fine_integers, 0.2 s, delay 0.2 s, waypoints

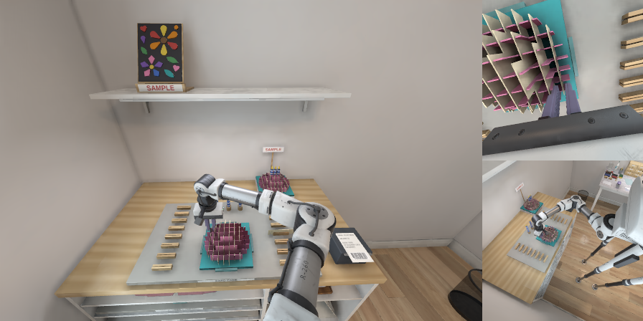R 725 107 73, 0 0 -100, 0 100 0, 12. Base. Camera 261 -3 657, 87 -3 -49, -4 -100 0
72542,10739,7324,-4,-31390,-25,1237,0,0,0

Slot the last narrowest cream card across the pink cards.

72541,10740,9325,3,-31392,-23,1237,13,15,1
